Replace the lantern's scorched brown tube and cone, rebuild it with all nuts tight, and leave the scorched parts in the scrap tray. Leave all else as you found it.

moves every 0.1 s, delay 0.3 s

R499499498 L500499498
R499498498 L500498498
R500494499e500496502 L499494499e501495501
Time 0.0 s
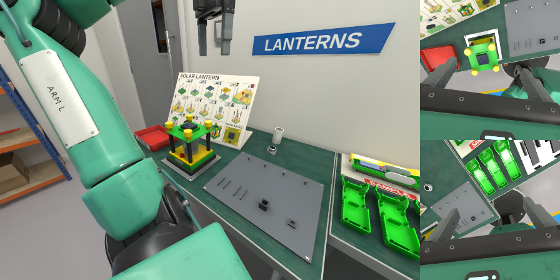C530 R599502297500600500547500412110e569484217 L502499355499600500547500412110e427487321 E562530

R500489499e501490502 L499488499e500489501
R499483498e501484501 L499483498e500484501
R499479498e500482502 L500479498e501481501
R499474498e500481504 L500475498e503478501
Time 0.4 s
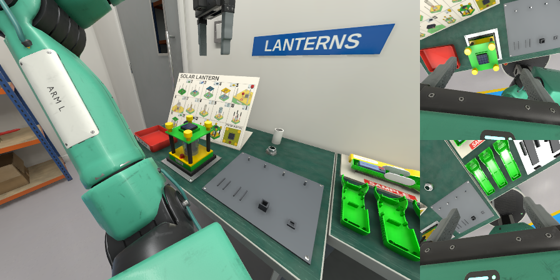C530 R599501297500600500547500412110e569484217 L502498355499600500547500412110e427487321 E562530

R499473499e500482506 L500472499e503477500
R500476499e501481504 L499475499e502478501
R500477498e501480503 L499476498e501478501
R500477498e501480502 L499477498e501478501
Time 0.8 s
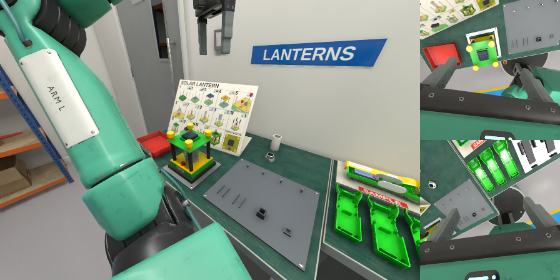C530 R599500297500600500547500412110e569485218 L502497355499600500547500412110e428488321 E562530

R499477498e500480502 L500477498e501478501
R499479498e500479501 L500479499e500479501
R499479498e501480501 L499478499e501479501
R500477498e501481503 L499477498e501479501
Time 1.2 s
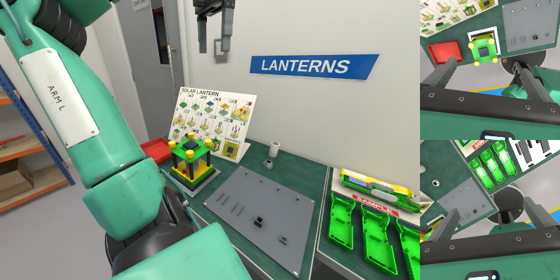C530 R599500297500600500547500412110e569486218 L502497355499600500547500412110e428487321 E562530

R500478498e501481502 L500478498e501479501
R499479499e500480502 L500478498e501479501
R499478499e500480502 L499478498e501479501
R499478498e500480502 L499478498e500479501
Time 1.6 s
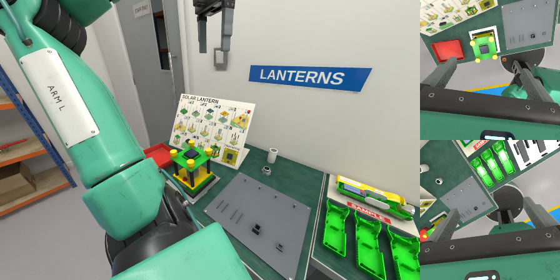C530 R599500297500600500547500412110e569484218 L502497355499600500547500412110e428486321 E562530

R500479498e501480501 L499479498e501479501
R500478498e501480502 L500478498e501479501
R500478498e501480502 L500477499e501478501
R499478498e500480502 L499477499e501479501
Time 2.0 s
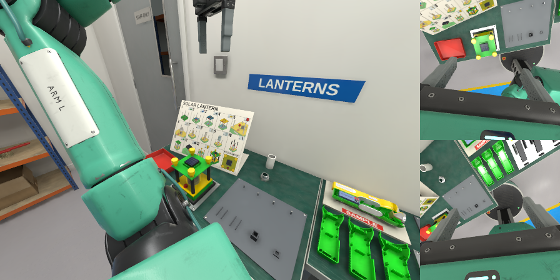C530 R599500297500600500547500412110e569484218 L502497355499600500547500412110e428486320 E562530

R499478498e500480502 L499478498e501479501
R499479498e500480502 L499479498e500479501
R499482498e501479499 L500482498e499480502
R499486498e501481498 L500486498e498484503
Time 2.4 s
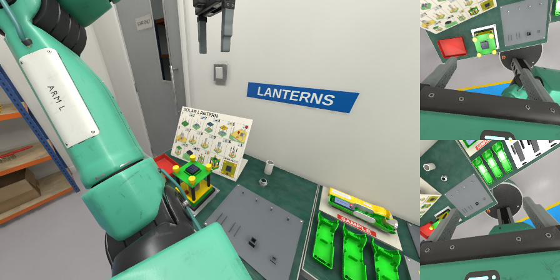C530 R599500297500600500547500412110e569484218 L502497355499600500547500412110e428486320 E562530

R500492498e501489500 L500492498e499491502
hold
hold
R499498498
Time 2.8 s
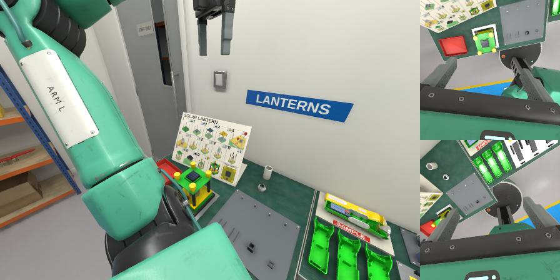C530 R599502297500600500547500412110e569484217 L502499355499600500547500412110e427487321 E562530

L499498498
hold
B499502502
B497510508
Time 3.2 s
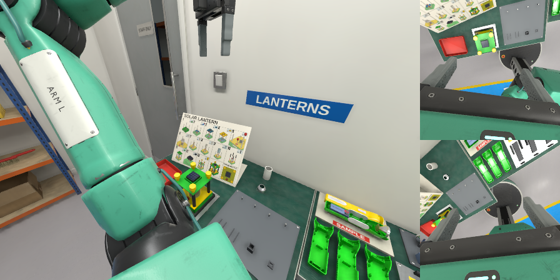C530 R599502297500600500547500412110e569484217 L502499355499600500547500412110e427487321 E562530

B492521518
B487533527
B483543536
B480551543
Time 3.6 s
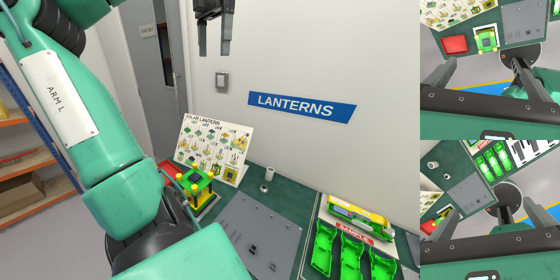C530 R599502297500600500547500412110e567484218 L502498355499600500547501412110e425487322 E562530

B477556548
B476560551
B475561553
B476560552
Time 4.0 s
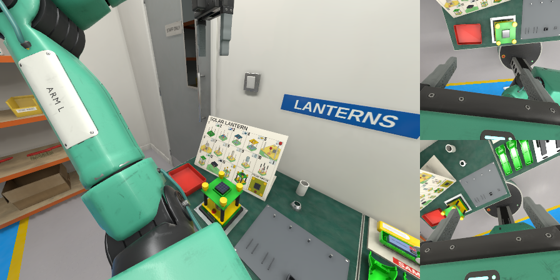C530 R599502297500600500547500412110e568484217 L501499355499600500547500412110e426487321 E562530

B477556548
B480550543
B483542536
B488532528
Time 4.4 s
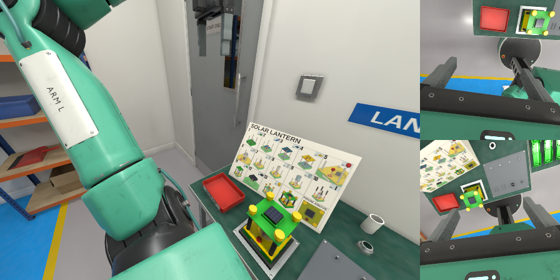C530 R599501297500600499547499412110e569483216 L502499355500600500547500412110e427487320 E562530

B492521518
B497509509
hold
hold
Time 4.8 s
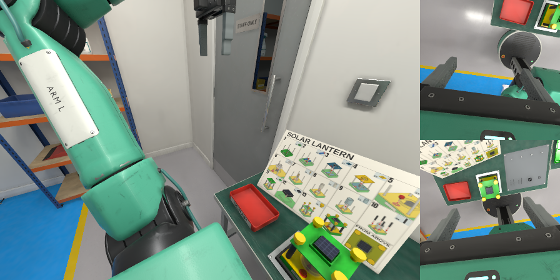C530 R600501296500600499547499412110e570483215 L503499354500600500547500412110e429487320 E562530

hold
hold
hold
hold
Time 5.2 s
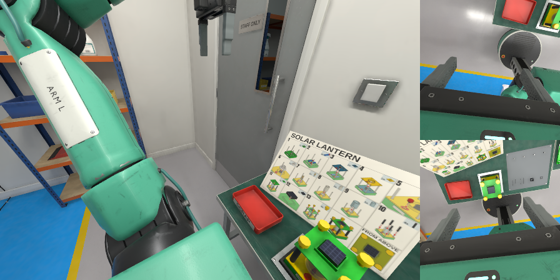C530 R599502297500600500547500412110e568484217 L502498355499600500547501412110e427487321 E562530

L501498497
hold
hold
hold
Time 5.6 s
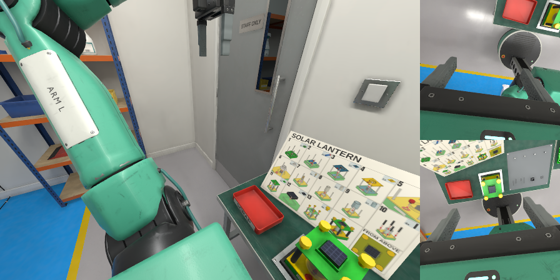C530 R599502297500600500547500412110e569484217 L502499355499600500547500412110e427487321 E562530

E494502
E474509
E443520
E409533
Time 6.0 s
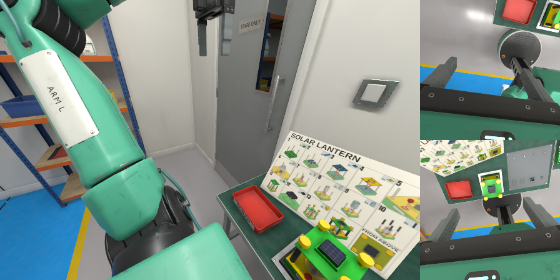C530 R599502297500600500547500412110e569484217 L502499355499600500547500412110e427487321 E562530

E380543
E361550
E354552
E362549
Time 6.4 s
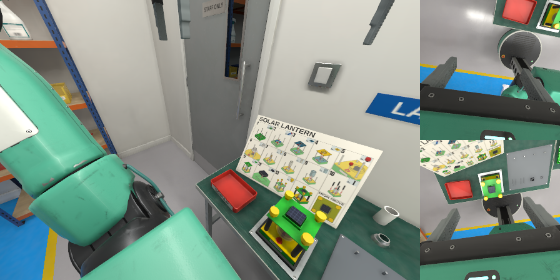C535 R578499320500600500567500426110e568481235 L469496352499600500567500426110e405485300 E548535

E383542
E414530
hold
hold
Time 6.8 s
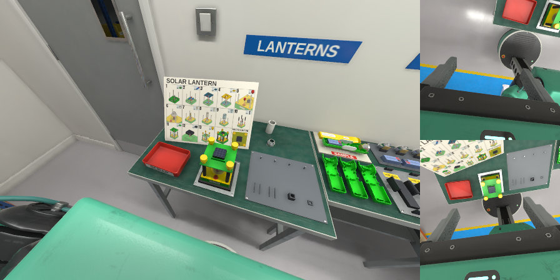C549 R503493350500600500599500483110e548476276 L398490308500600499599500483110e379479228 E510548

hold
hold
hold
hold
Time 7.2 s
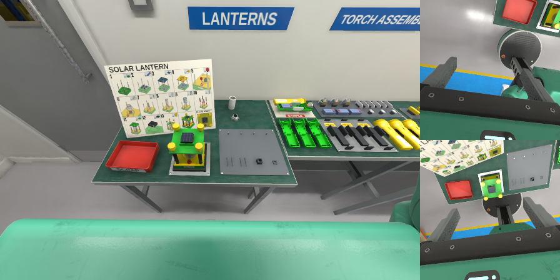C552 R482492349500600500600500500110e538474285 L385489291500600499600500500110e380477208 E500552

hold
R503509497500514500460e510499502
R504519495500529500460e522497504
R506527493500541500460e527495503
R506531492500549500460e526496501
R505533491500552500474e523497500
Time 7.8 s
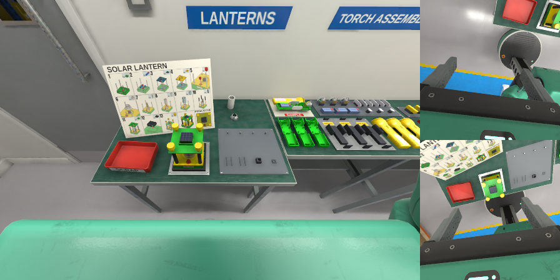C552 R482495349501600500599499487093e540474285 L385489290500600499600500500110e380477208 E500552

R505534491500553500500e519497499
R505534491500553500500e518499501
R505534491501553501500e518502505
R505534492501553501500e516502505
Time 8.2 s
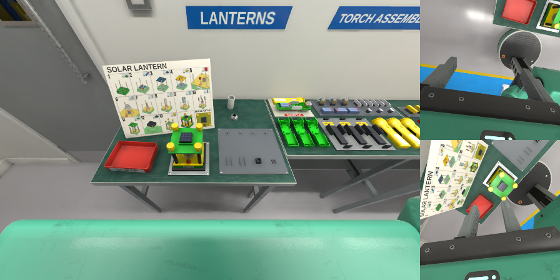C552 R484511345501600500559499419038e553471285 L385489290500600499600500500110e380477208 E500552

R506534492500553500500e513502505
R506534491500553500500e512503507
R505534491500553500500e510504506
R505533492500553500500e506502503
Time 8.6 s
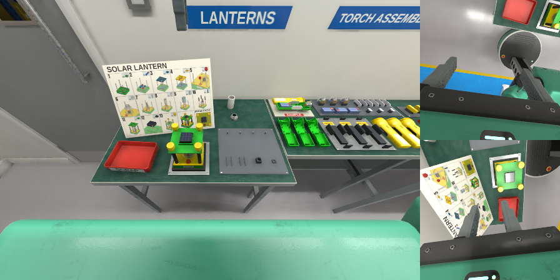C552 R486526342500600500486500401038e560471286 L385489290500600499600500500110e380477208 E500552

R505534492500553500500e504502502
R505534492500553500500e504503504
R505534491500553500500e503503505
R506534491500553500500e501502503
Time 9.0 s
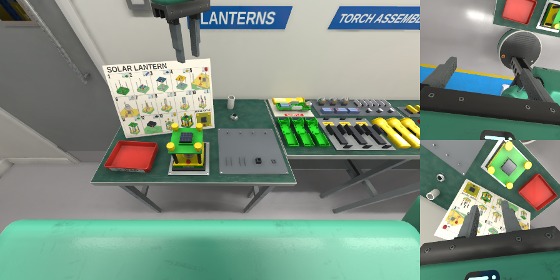C552 R487539340501600500427501432038e563472287 L385489290500600499600500500110e380478208 E500552

R506534492500553500500e500503504
R505533492500553500500e499504506
R505533492500553500500e498505507
R505534492500553500500e496505506
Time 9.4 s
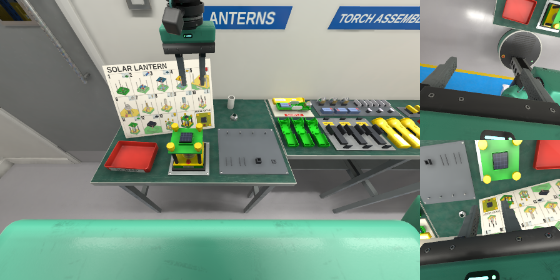C552 R489554337501600500400501503038e565473288 L385489290500600499600500500110e380477208 E500552

R505533492500551500500e491502502
R504528493500543500500e492502503
R503520494500533500500e495503504
R503511496500518500500e497502503
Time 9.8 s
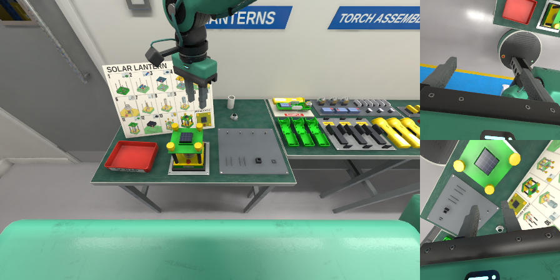C552 R491569334500600500431500572038e564474290 L385489290500600499600500500110e380477208 E500552

Re498501501
hold
R500498499500500500500
R500499500500501500500
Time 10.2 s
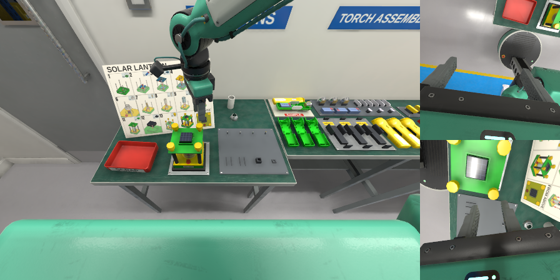C552 R492576332500600500464500593038e561475291 L385489290500600499600500500110e380477208 E500552

R500505500500506500500
R500510501500512500500
R500513501500515500500
R500514502501516500500
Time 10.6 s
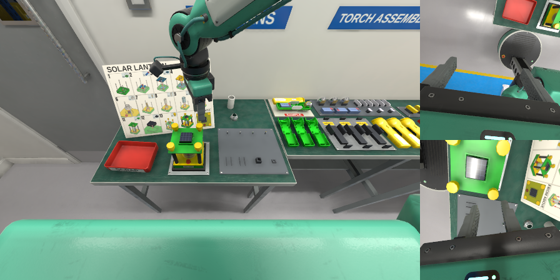C552 R492577332500600500468500595038e560475291 L385489290500600499600500500110e380477208 E500552

R499514501501516500500
R499514501500515500500
R500516501500510501500
R501519500
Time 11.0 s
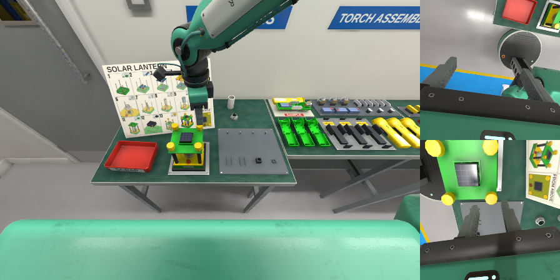C552 R491582333500600500487500599038e556475291 L385489290500600499600500500110e380477208 E500552

R501518499
R501514499
R501508499
hold
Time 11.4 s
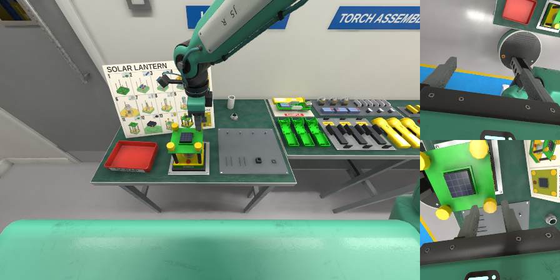C552 R491591334500600500499500600038e551477293 L385489290500600499600500500110e380477208 E500552

hold
hold
hold
hold
R501498498
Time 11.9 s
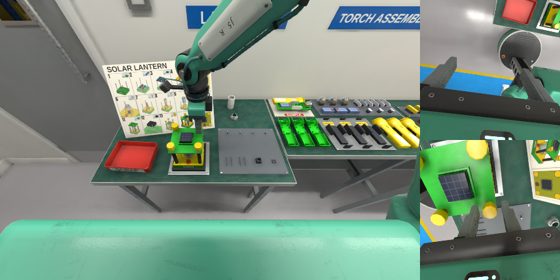C552 R491593334500600500499500600038e550478294 L385489290500600499600500500110e380477208 E500552

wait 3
R501500499
R501501500500500500462
hold
hold
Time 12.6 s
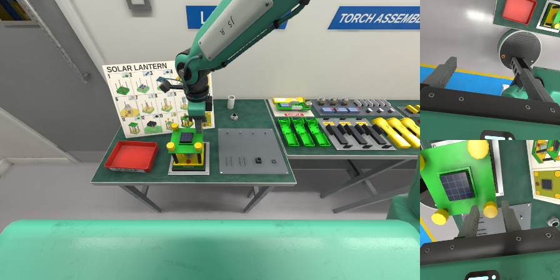C552 R491593334500600500499500600038e550478293 L385489290500600499600500500110e380477208 E500552

hold
R501499499500496500500
R501499499500476500500
R501499499500453500500
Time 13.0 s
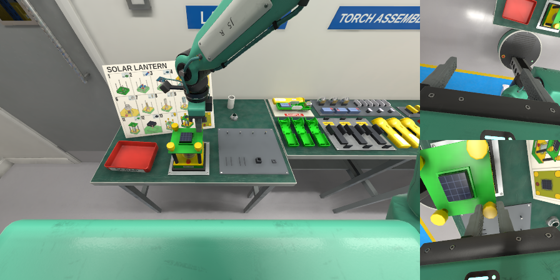C552 R491593334500600500499500600023e550478294 L385489290500600499600500500110e380477208 E500552

R502499499500441500500
R502499499501439500500
R501499499501440500500
R500499499500440501500
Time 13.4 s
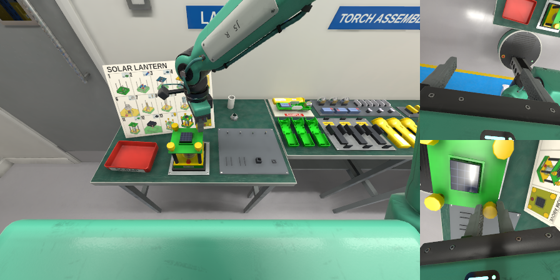C552 R491593334500600500455500589023e555481298 L385489290500600499600500500110e380477208 E500552

R500499499500440501500
R501499499500439501500
R501499499500439501500
R500499499500440501500e515523515
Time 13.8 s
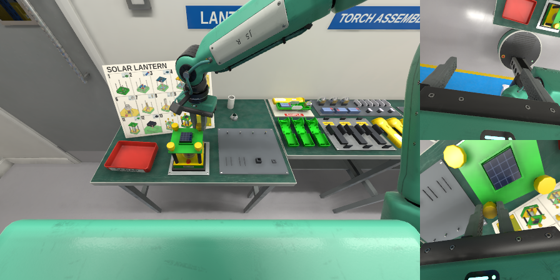C552 R491593334501600500401501510023e568492309 L385489290500600499600500500110e380477208 E500552

R500499499500440501500
R500499499500440501500
R500499499500439501500e512523512
R500499499500439501500
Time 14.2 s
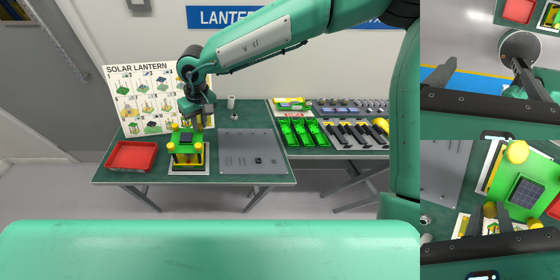C552 R491593334500600501430501429023e575502315 L385489290500600499600500500110e380477208 E500552

R500499499500440501500
R501499499500440501500e508520509
R501499499500439501500
R501498498500439501500
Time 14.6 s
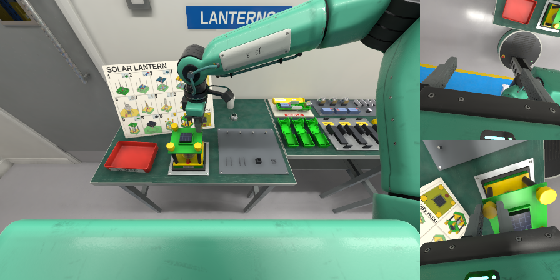C552 R491593334500600500511500401023e579511320 L385489290500600499600500500110e380477208 E500552

R501499498500440501500e505518506
R501499498500439501500
R500499499501439501500
R500499499501439501500e503516505
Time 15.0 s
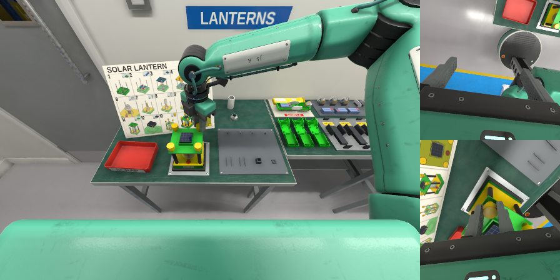C552 R491593334500600500584500446023e582519323 L385489290500600499600500500110e380478208 E500552

R501499499500440501500
R501499499501444501500
R501499499501464501500
R501499499500486501500
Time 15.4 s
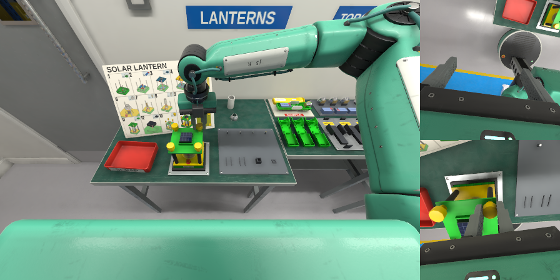C552 R491593334500600500598500521023e582524325 L385489290500600499600500500110e380477208 E500552

hold
hold
R501499498500525500515e498492498
R501499498500550500500
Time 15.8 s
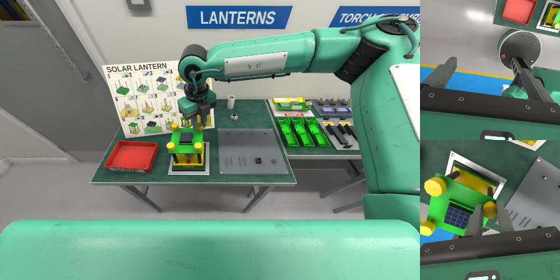C552 R491593334500600500580500560023e583528326 L385489290500600499600500500110e380477208 E500552

R500498499500560501500e498485496
R500499499499561501500
R501499499499561501500e497485495
R501500499499561500500
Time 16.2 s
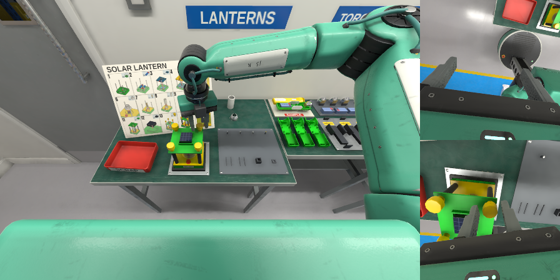C552 R491593334500600500598500518038e583525325 L385489290500600499600500500110e380477208 E500552

R501498499500561500500
R501499499500562500500e495482493
R501499499500562500500
R501499499500561500500e492480492
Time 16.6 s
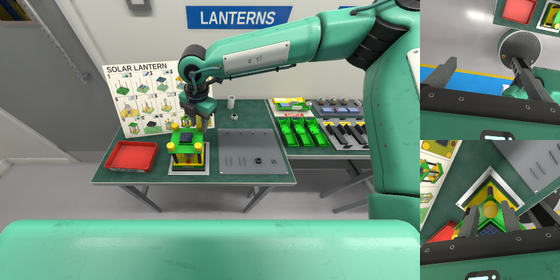C552 R491593334500600500567500426038e581517322 L385489290500600499600500500110e380477208 E500552

R501499499500561500500
R501499499500561500500e491479490
R501499499500561500500
R501499499500561500500
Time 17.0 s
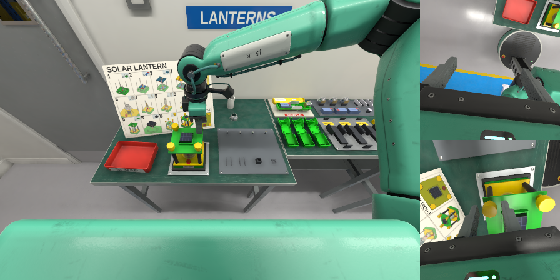C552 R491593334500600500495500400038e579511320 L385489290500600499600500500110e380478208 E500552

R501499499500561501500e487478488
R501499499500561500500
R501499499500561500500
R501499499500561500500e481478484
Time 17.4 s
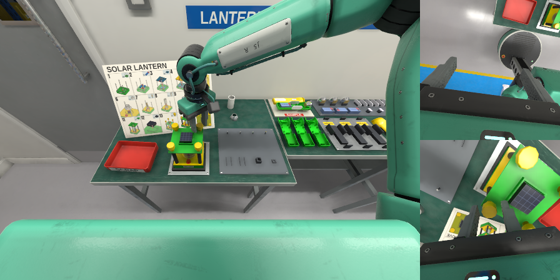C552 R491593334500600500419500442038e575502315 L385489290500600499600500500110e380477208 E500552

R501499499500561500500
R501499499500561500500
R501499499499561500500
R501499499499561500500
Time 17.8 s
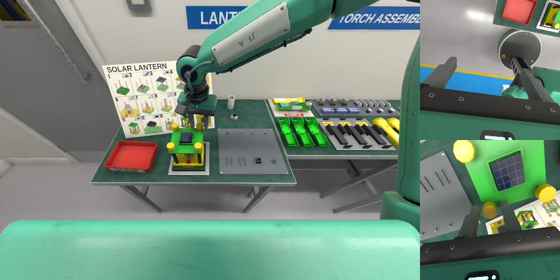C552 R491593334500600501404500527038e568492309 L385489290500600499600500500110e380477208 E500552

R500499499500561500500e470481477
R501499499500553500462
R501499499500511500500
R501499499500466500500
